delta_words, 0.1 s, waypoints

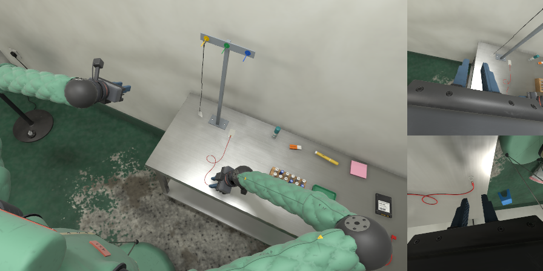R 69 1175 398, -54 83 16, -28 0 -96, 26. L -273 763 616, 32 67 67, 90 0 -43, 26. Camera 1235, 2 88 48, 100 -2 0

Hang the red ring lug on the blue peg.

R left 11 down 33 away 3 tipaway 0 L right 0 tipaway 0
